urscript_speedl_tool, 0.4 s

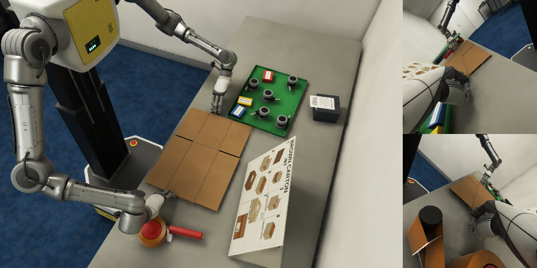R -180 1209 514, 18 98 7, 41 -14 90, 26, tips 25 79 111, 25 121 132, 7 121 134, -12 121 129. L 81 1210 1096, 7 98 -18, 40 14 90, 28, tips 25 -79 111, 25 -123 131, 6 -123 134, -12 -121 129. Base. Camera 1992, -1 80 60, 100 1 0

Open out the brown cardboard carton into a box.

speedl(in_tool([-0.001, 0.010, -0.015, 0.00, 0.00, 0.00]), a=5) # right
rq_move(184) # right
set_thumb([0.000, 0.000, 0.000]) # right
set_index([0.003, 0.007, -0.005]) # right
set_middle([-0.002, 0.009, 0.000]) # right
set_ring([0.000, 0.000, 0.000]) # right
speedl(in_tool([0.000, -0.012, 0.002, 0.00, 0.00, 0.00]), a=5) # left
rq_move(188) # left
set_thumb([0.000, 0.000, 0.000]) # left
set_index([0.002, -0.003, -0.002]) # left
set_middle([-0.001, 0.003, 0.002]) # left
set_ring([0.000, 0.000, 0.000]) # left
set_base([0.000, 0.000, 0.000])
